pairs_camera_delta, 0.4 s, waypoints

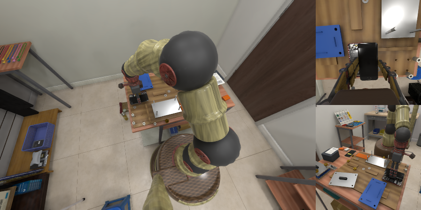R -140 -51 819, 1 47 88, 27 85 -46, 65. Camera 761, 0 -47 -88

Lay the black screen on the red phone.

position x=-6 y=-17 z=+16 grip=-6
